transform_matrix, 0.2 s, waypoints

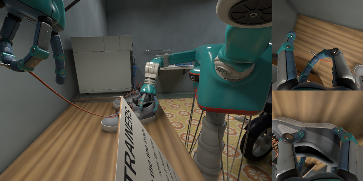R 372 196 62, 8 41 -91, -99 13 -3, 83, tips 0 -50 123, 56 0 123, 0 47 123, -56 0 123. L 431 683 340, 22 37 -90, 97 -12 19, 0, tips 0 6 111, 75 0 122, 0 -6 111, -75 0 122. Base. Camera 207 803 364, 31 -90 -30, -95 -32 -3
right matrix: -0.104 -0.992 0.077 0.372 -0.903 0.126 0.411 0.196 -0.417 -0.027 -0.909 0.062; gripper: 0.083; thumb: 0.000 -0.050 0.123; index: 0.056 0.000 0.123; middle: 0.000 0.047 0.123; ring: -0.056 0.000 0.123
left matrix: 0.037 0.975 0.220 0.431 0.920 -0.119 0.373 0.683 0.390 0.189 -0.901 0.340; gripper: 0.000; thumb: 0.000 0.006 0.111; index: 0.075 0.000 0.122; middle: 0.000 -0.006 0.111; ring: -0.075 0.000 0.122
base: 0.000 0.000 0.000

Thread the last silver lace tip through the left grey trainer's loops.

right matrix: -0.108 -0.992 0.072 0.372 -0.901 0.128 0.415 0.196 -0.421 -0.020 -0.907 0.061; gripper: 0.068; thumb: 0.001 -0.019 0.117; index: 0.005 0.001 0.109; middle: 0.010 0.001 0.107; ring: -0.021 0.001 0.118
left matrix: 0.331 0.914 0.235 0.436 0.872 -0.391 0.294 0.640 0.361 0.107 -0.927 0.314; thumb: 0.000 -0.001 0.105; middle: 0.000 0.006 0.101
